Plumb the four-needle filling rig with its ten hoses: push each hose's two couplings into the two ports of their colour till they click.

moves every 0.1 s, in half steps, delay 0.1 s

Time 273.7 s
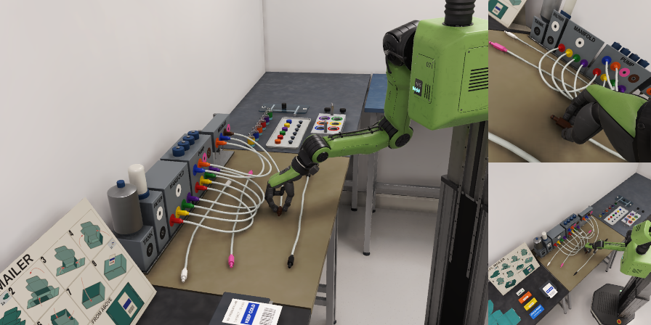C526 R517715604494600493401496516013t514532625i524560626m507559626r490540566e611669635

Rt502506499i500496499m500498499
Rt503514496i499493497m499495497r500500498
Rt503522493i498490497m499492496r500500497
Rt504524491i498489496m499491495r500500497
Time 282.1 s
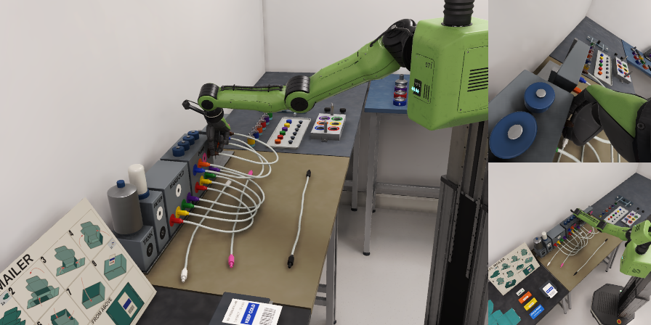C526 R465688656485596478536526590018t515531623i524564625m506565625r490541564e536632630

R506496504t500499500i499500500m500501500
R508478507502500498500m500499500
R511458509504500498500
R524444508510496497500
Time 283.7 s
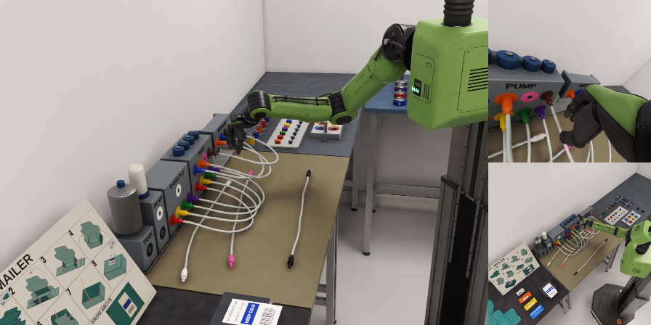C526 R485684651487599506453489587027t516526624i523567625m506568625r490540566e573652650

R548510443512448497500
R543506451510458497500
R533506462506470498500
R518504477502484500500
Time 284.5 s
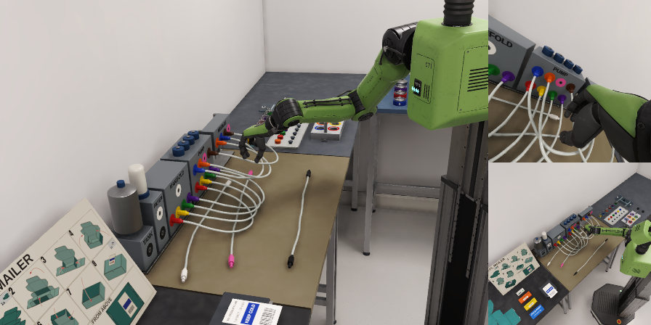C526 R497686638485598510420482557027t515526624i523567625m506568625r490540566e588653657

B499500507
B497500519
R500500498 B495500534
B493500546
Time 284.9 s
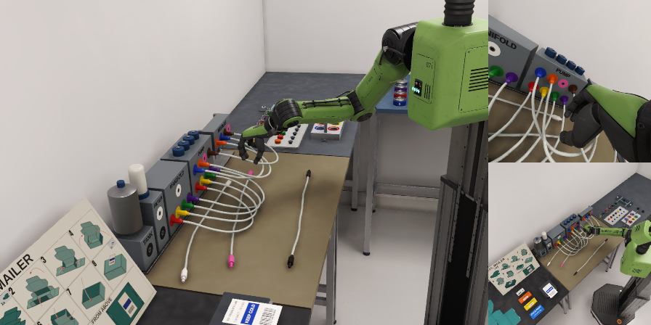C526 R495686635485598510419482555027t515526624i523567625m506568625r490540566e586653655

R500498496 B491500556
R498498498500498500500 B490499564
B489499569
R500500500 B489499572
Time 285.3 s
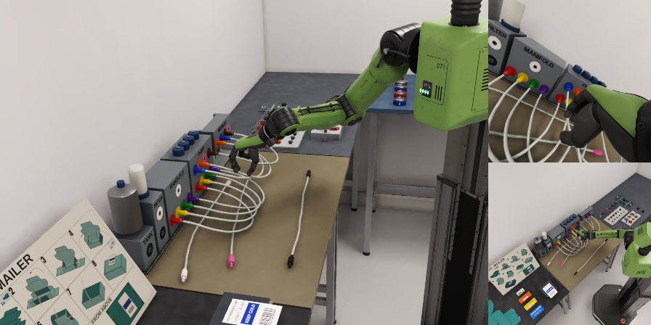C526 R489686611483598507411482541027t515526624i523567625m506568625r490540566e575653647

B489499573
B490499571
B491499566
B492499559
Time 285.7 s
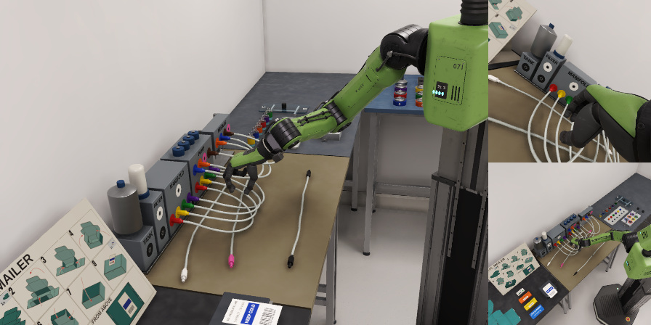C526 R487686581482598503404482520027t515526624i523567625m506568625r490540566e564653634

B494499550
B496499538
R500500502 B497499526
hold
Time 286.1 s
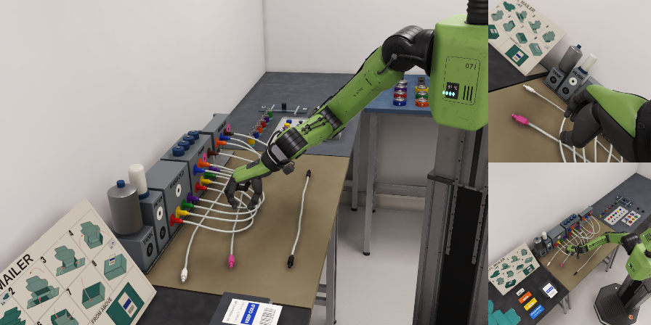C526 R490686560482598501402482506027t515526624i523567625m506568625r490540566e557653624

R502500502500502500500
hold
R500500500500500500500
hold
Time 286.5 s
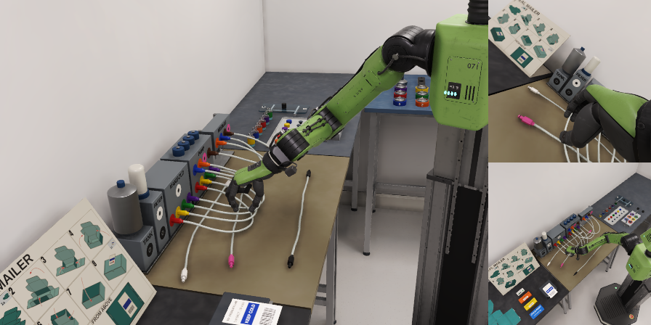C526 R490686558482598501402482505027t515526624i523567625m506568625r490540566e557653623

hold
hold
R500500500
hold
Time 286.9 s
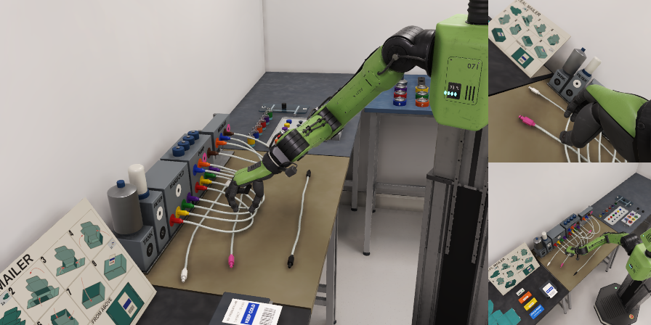C526 R490686558482598501402482504027t515526624i523567625m506568625r490540566e557653623

hold
R491516491498500498500 B500500500
R481534483498498496500
R472552474497496492500
R470560468497496492500
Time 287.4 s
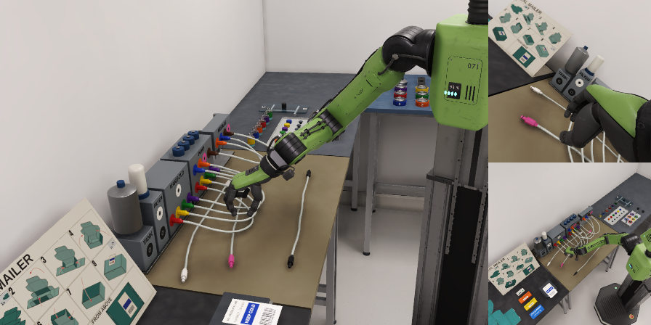C526 R488690556483599500401484504027t515526624i523567625m506568625r490540566e557655620

R478552470496496494500
R488536477496496496500
R495518490
hold
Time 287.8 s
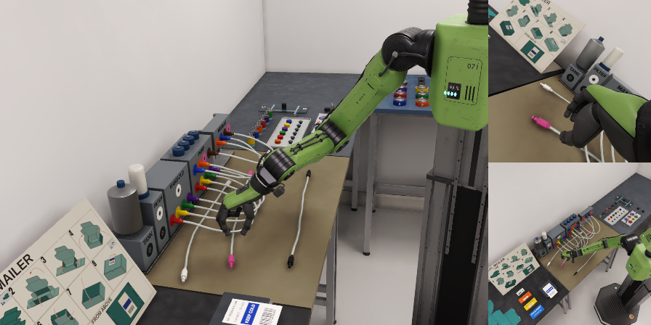C526 R484700550489599497401489501027t515526624i523567625m506568625r490540566e559660611

hold
hold
hold
R489522485498498496500t500503500i500498500m500498500
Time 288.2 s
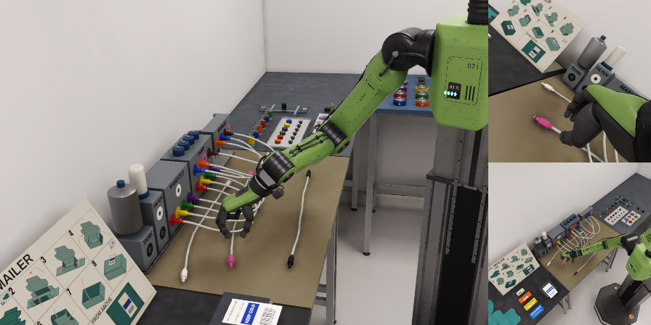C526 R483701550489599496401489501027t515526624i523567625m506568625r490540566e559660611

R480544471496498494500t500509498i500495499m500495499r500500498
R480552467496496494500t500504499i500498499m500498499r499500500
R486546473496496496500t499498500i500501500m500501500r500500501
R493540485498498496500
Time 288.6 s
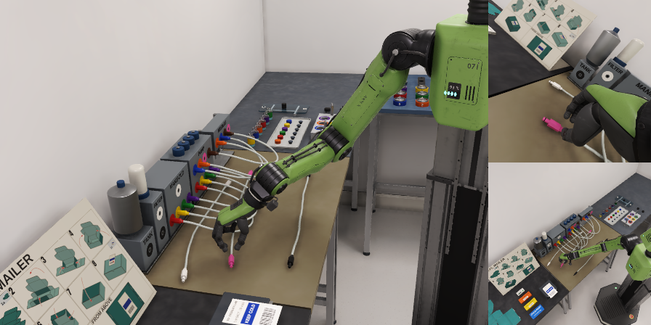C526 R480710544493600494400493499018t516531623i523564625m506564624r490540565e559663603

R498534496498498498500
R498520500
hold
hold
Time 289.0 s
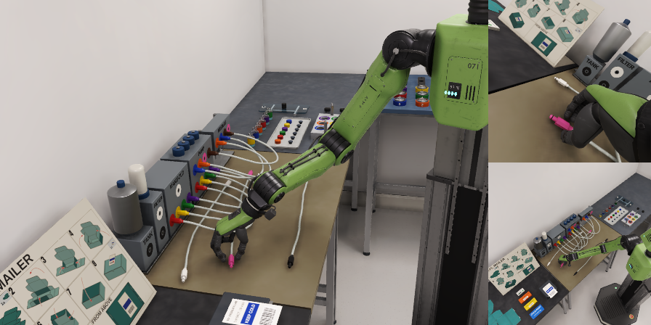C526 R480715542494600493400494498023t514528624i523566625m506566625r490540566e559664600

Rt501502501i500496500m500496500
Rt501503501
Ri500495500m500495500
Rt501505500i500495500m500495500
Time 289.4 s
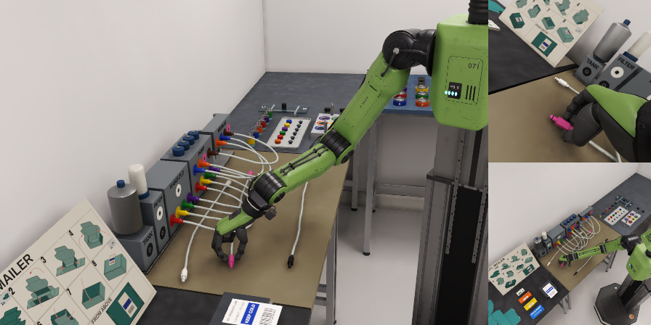C526 R480715542494600493400494498018t514529624i524562625m506563625r490540566e559664599

Rt501505500i500495500m500495500
Rt501506500i500495500m500495500
Rt501501500i500499500m500495500
Rm500495500
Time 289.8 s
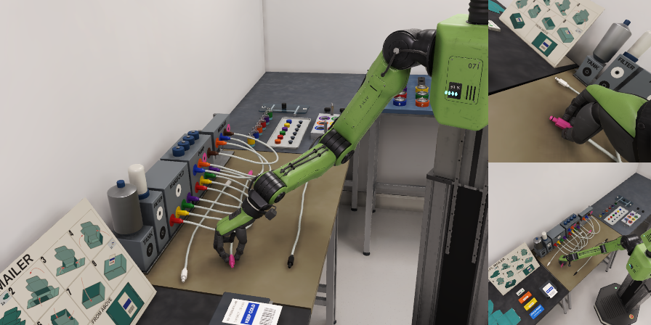C526 R480715542494600493400494498011t514532625i524558626m507557625r490540566e559664599

Rt502508498i499496499m500498499r500500499
Rt503518494i498491497m499495496r500500497
Rt504527490i498487495m499491494
Rt504527490i498487495m499490495r500500497
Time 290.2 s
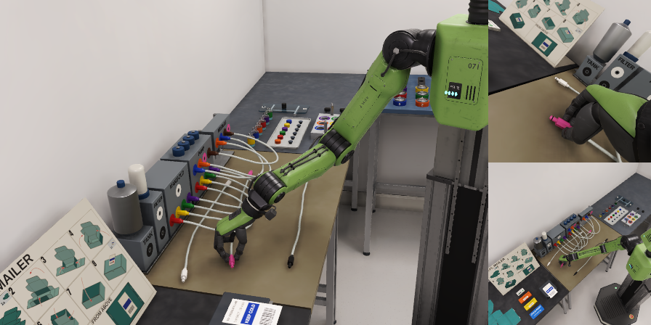C526 R480715542494600493400494498009t514533624i523557626m506556625r490540564e559664599

Rm499490495r500500497
Rr500500497
Ri497487495m499489495r500500497
Rt504526490r500500497
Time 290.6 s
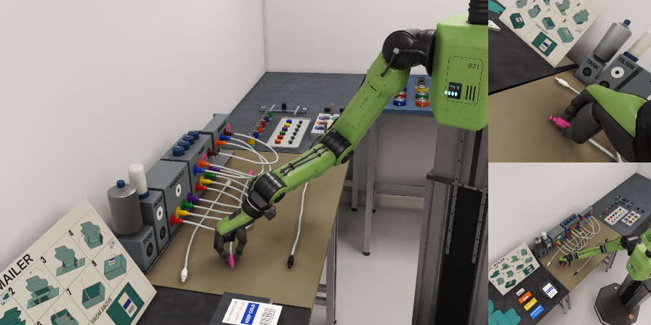C526 R480715542494600493400494498008t514534624i524557626m506556625r490540561e559664599

hold
R498500504m500489494r500501498
R498470494500502502500
R501434480498504504500
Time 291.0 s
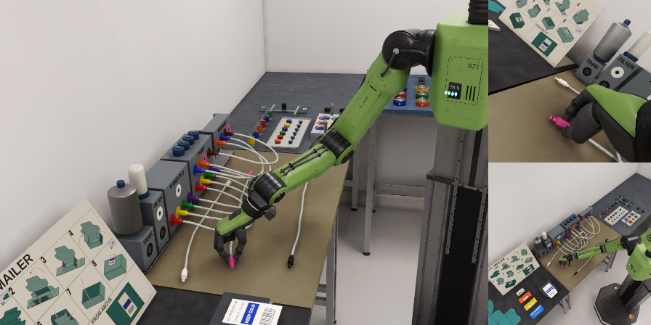C526 R480714542495600493400494498008t514534624i524557626m507556625r490541558e559664599

R507402456492504505500t504527490i497486495r500501499
R514392439486502505500
R521390425480502505500
R525396422478502504500i497485494m498488494r499501499
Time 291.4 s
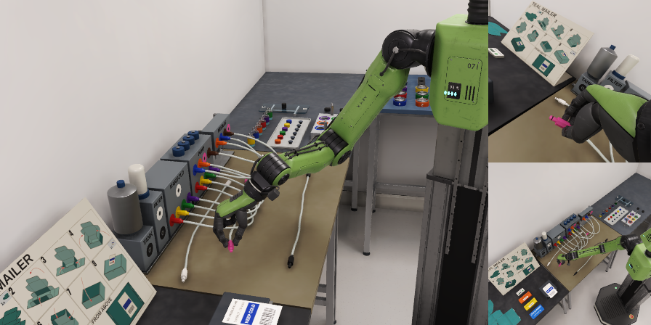C526 R481694532491598485400491501008t514534625i524557626m508556625r490542556e557663597

R527396422476500502500
R529396424474500502500
R533396428472500502500
R537394432472500502500
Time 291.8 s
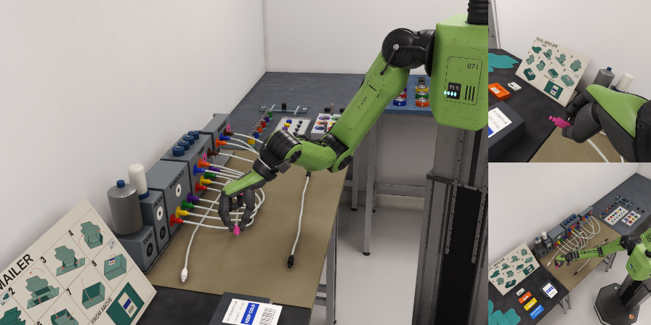C526 R487672515488594467401489504008t514534625i525557626m507556625r489543556e555663587

R540392441472498502500
R544390445472498502500
R547388451470498502500
R551386457470498502500
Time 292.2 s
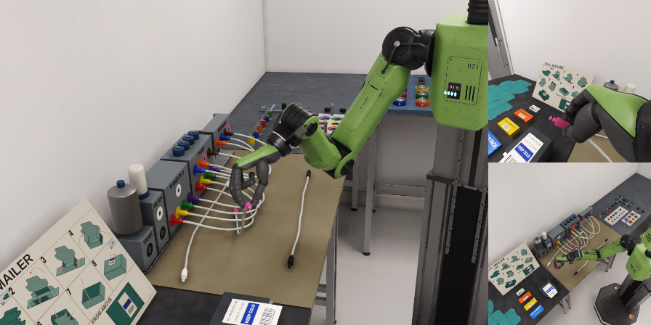C526 R496648502487585448401488505007t514534625i525557626m507556625r489543556e555661575

R554386466470496502500
R558386472470496502500
R561386480470496502500
R565388488470494502500
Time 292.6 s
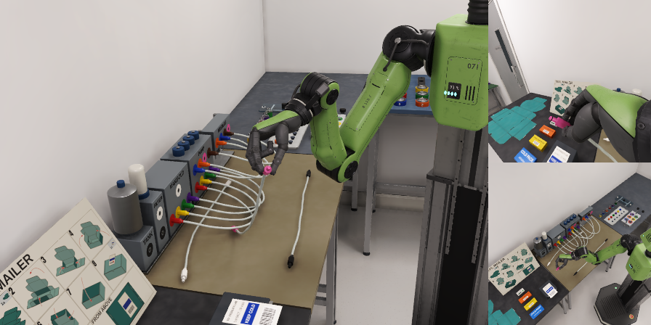C526 R507623495487571431401487506007t514534625i525557626m507556625r489543556e554658562

R569392495470494502500
R568400501470494502500
R556420504474494502500
R540446505482496501500
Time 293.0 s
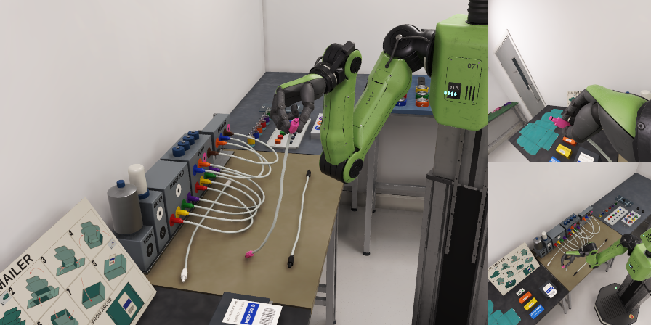C526 R521600494489553416401487505007t514534625i525557626m507556625r489543556e554652549

R522472501
R508490501498498500500
hold
hold
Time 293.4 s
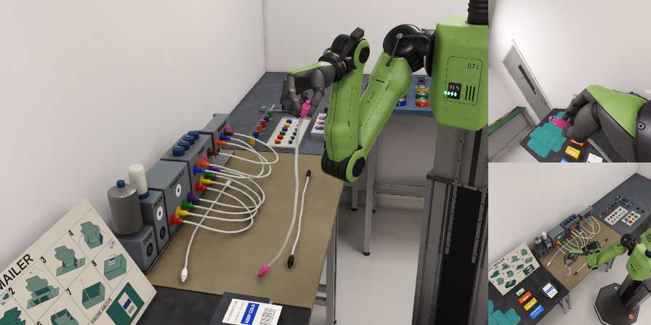C526 R525595494490549413401487504007t514534625i525557626m507556625r489543556e555649544

hold
hold
R500502498
hold
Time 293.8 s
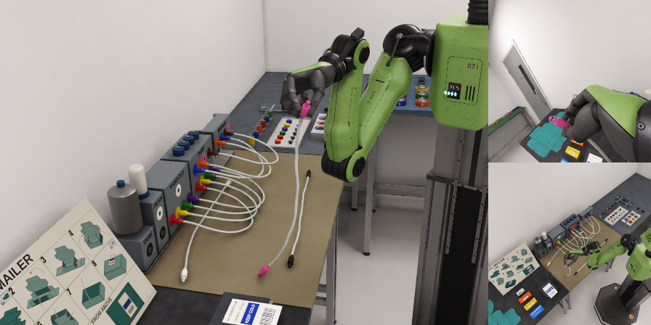C526 R525595494490549413401487504007t514534625i525557626m507556625r489543556e555649544

hold
hold
B499500498
B495500490
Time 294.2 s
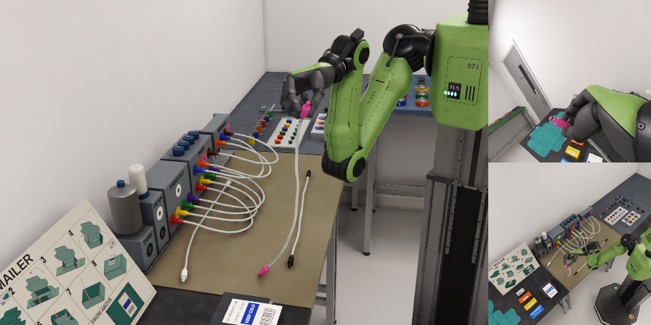C526 R525595494490549413401487504007t514534625i525557626m507556625r489543556e555649545

B490500477
R502498504 B483501463
R501496508 B477501450
B472502440
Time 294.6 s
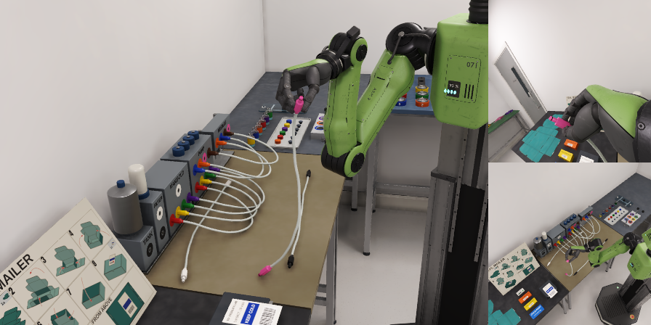C526 R523595507484549414402487512007t514534625i525557626m507556625r489543556e556649553

B469502432
R502498502 B466502426
B464503422
B463503420
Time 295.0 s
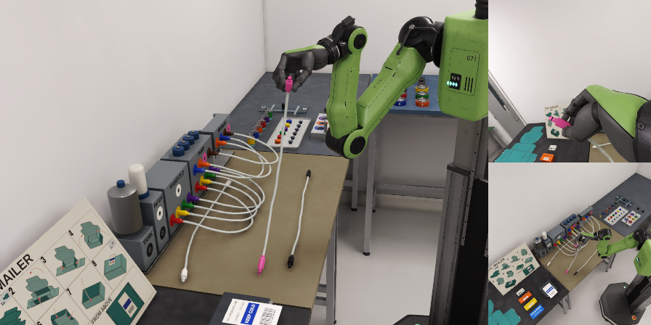C526 R522595542467549419406487531007t514534625i525557626m507556625r489543556e563649579

R502500502500500500500 B463503423
R502500500 B465503428
B469502433
B473502443
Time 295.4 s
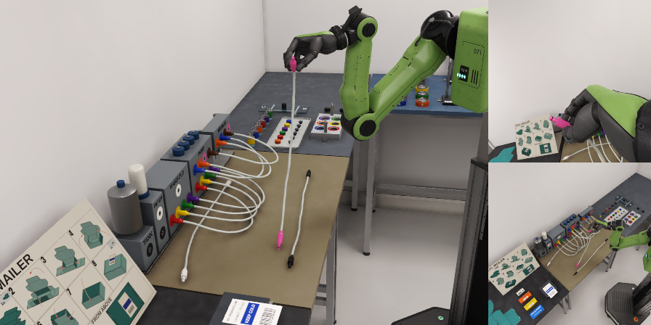C526 R530595582449549429415487552007t514534625i525557626m507556625r489543556e578649608

B478502453
B483501465
R498500498 B489501479
R496500496 B496501491
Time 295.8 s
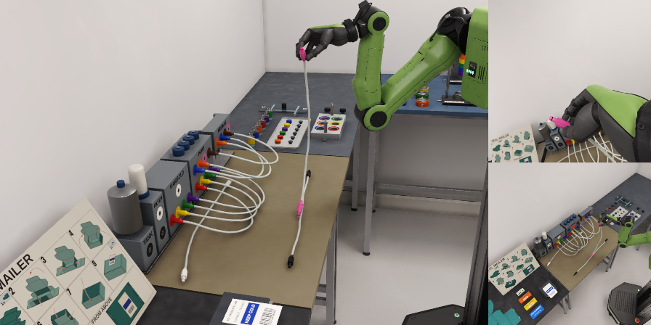C526 R538595603441549436423487562007t514534625i525557626m507556625r489543556e591649625

B507501496
R494502496500500500500 B521501495
B536500490
B548500484
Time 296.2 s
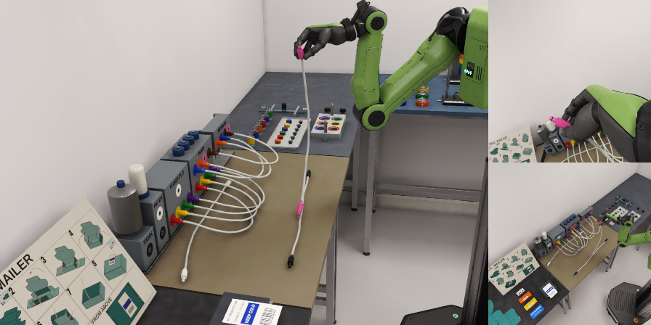C526 R534594603440548436423487563007t514534625i525557626m507556625r489543556e589649626

B556500482
B560499481
B560499480
B555499483
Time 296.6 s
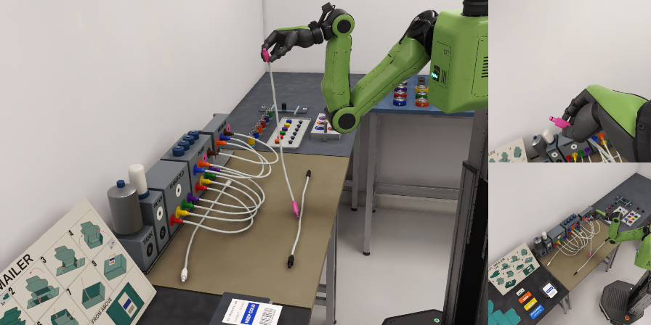C526 R510595605437549440426487566007t514534625i525557626m507556625r489543556e568649625

B547500487
B535500490
B521500493
hold
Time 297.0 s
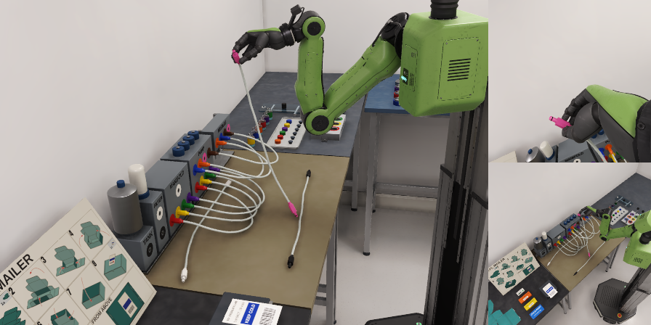C526 R491595606435549442428487569007t514534625i525557626m507556625r489543556e550649624

hold
hold
hold
hold
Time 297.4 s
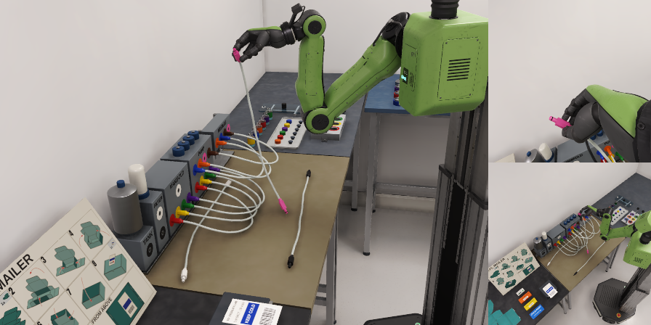C526 R493594608434548442429487569007t514534625i525557626m507556625r489543556e548649625

hold
hold
hold
hold
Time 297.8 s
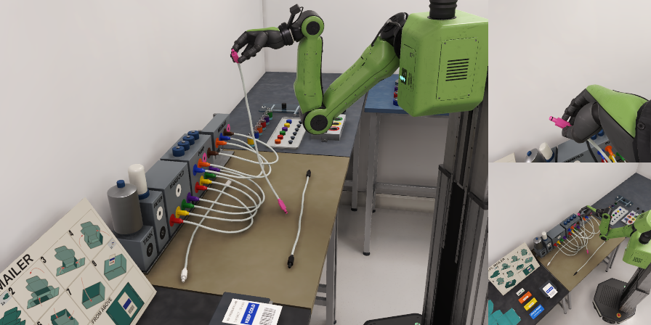C526 R492595607435548442429487569007t514534625i525557626m507556625r489543556e548649625

hold
hold
R498510524498508498500
R499520550498518496500
